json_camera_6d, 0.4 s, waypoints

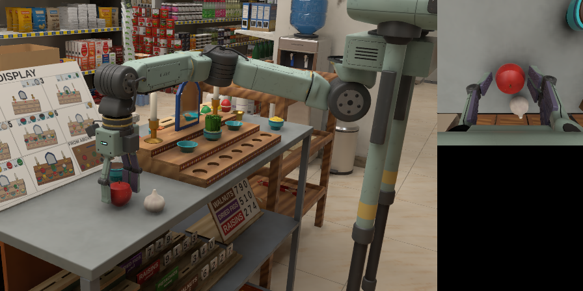R -222 99 1066, -4 95 31, 50 -25 83, 70. Base. Camera 475, 5 -95 -31
{"arm": {"position": [-0.222, 0.099, 1.066], "rotation": [-0.863, -0.194, 0.466, 0.503, -0.248, 0.828], "gripper": 0.070}, "base": [0.000, 0.000, 0.000]}

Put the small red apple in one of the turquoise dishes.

{"arm": {"position": [-0.222, 0.101, 1.067], "rotation": [-0.864, -0.194, 0.465, 0.502, -0.248, 0.829], "gripper": 0.048}, "base": [0.000, 0.000, 0.000]}
